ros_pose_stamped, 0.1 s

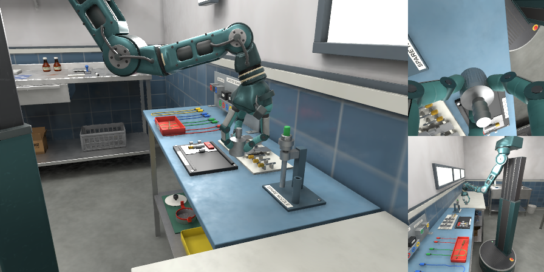R 294 -377 150, -5 26 -96, -17 95 27, 31, tips 0 -24 151, 20 12 151, -20 12 151. Base. Camera -304 -742 406, 74 59 -32, 62 -79 0
pose: {position: {x: 0.2945, y: -0.3770, z: 0.1503}, orientation: {x: 0.090, y: -0.987, z: -0.134, w: 0.011}}
gripper: {position: 0.0306}
thumb: {thumb_x: 0.0000, thumb_y: -0.0241, thumb_z: 0.1509}
index: {index_x: 0.0203, index_y: 0.0117, index_z: 0.1508}
middle: {middle_x: -0.0201, middle_y: 0.0116, middle_z: 0.1509}
base: {forward: 0.0000, left: 0.0000, turn_left: 0.000}

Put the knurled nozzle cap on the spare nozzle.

pose: {position: {x: 0.3052, y: -0.3878, z: 0.2002}, orientation: {x: 0.103, y: -0.986, z: -0.134, w: 0.013}}
gripper: {position: 0.0156}
thumb: {thumb_x: 0.0000, thumb_y: 0.0035, thumb_z: 0.1352}
index: {index_x: -0.0126, index_y: -0.0082, index_z: 0.1269}
middle: {middle_x: 0.0137, middle_y: -0.0083, middle_z: 0.1260}
base: {forward: 0.0001, left: 0.0000, turn_left: 0.000}
